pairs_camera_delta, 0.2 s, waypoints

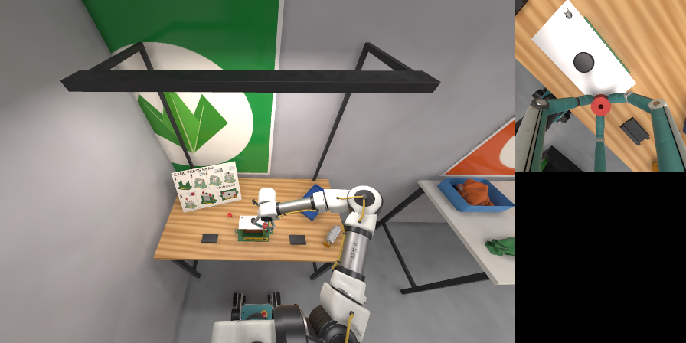R 45 310 987, 0 66 75, 95 -23 20, 27, tips 0 -19 199, 18 10 199, -18 10 199. Base. Camera 1114, 0 -66 -76

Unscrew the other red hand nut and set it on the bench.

position x=+1 y=+0 z=-1 rotation rx=-0.1 ry=-17.8 rz=-20.4 grip=-15 thumb thumb_x=+0 thumb_y=+14 thumb_z=-4 index index_x=-18 index_y=-9 index_z=-6 middle middle_x=+17 middle_y=-10 middle_z=-5 | base forward=+0 left=+0 turn_left=+0.0
